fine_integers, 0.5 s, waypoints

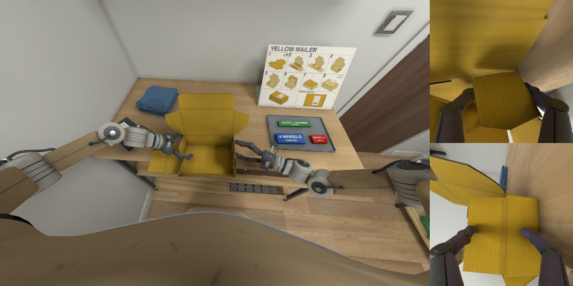R 389 -65 84, 36 93 -11, 0 -12 -99, 81, tips 0 -55 145, 0 42 147. L 419 153 23, 30 -66 -69, 95 22 20, 64, tips 0 43 146, 0 -37 145. Base. Head 5 57. Camera 86 6 601, 54 5 -84, 8 -100 0
38924,-6542,8358,-16737,2725,-3144,8085,0,-5504,14548,0,4240,14663,41852,15258,2327,15576,17970,-4227,6356,0,4331,14567,0,-3685,14490,0,0,0,847,10014

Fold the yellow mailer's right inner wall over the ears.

39415,-5067,8216,-20075,2599,-4267,0,0,-1373,13950,0,291,13660,41725,15229,1718,15844,17931,-3785,6675,0,4149,14565,0,-4114,14651,-6,1,-2,840,10007
